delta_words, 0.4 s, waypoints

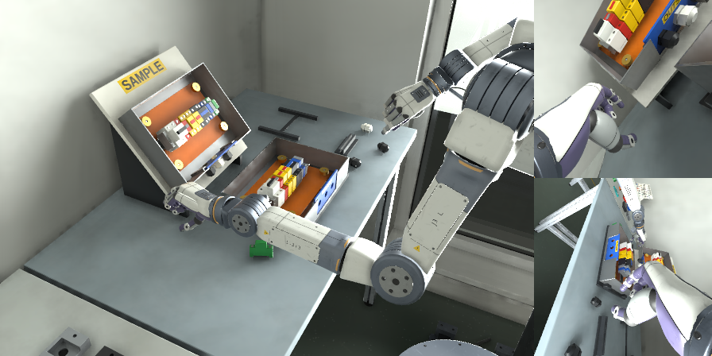R 325 698 1187, -45 85 26, -70 -16 -70, 17, tips 15 24 124, 15 69 126, 7 43 74, -10 41 66, -22 39 59. L -210 771 924, -66 74 16, 54 61 -59, 35, tips 15 -12 124, 15 -82 125, 6 -44 74, -10 -40 66, -21 -39 60. Base. Camera 837, 0 59 81, 100 0 0

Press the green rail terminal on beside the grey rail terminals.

R right 0 close 1t500500500i500500500m500500500l500500500 L right 101 up 6 near 37 tipnear 3 ccw 19 tipright 22 open 1t500500500i500500500m500500500r500500500l500500500 B500500500
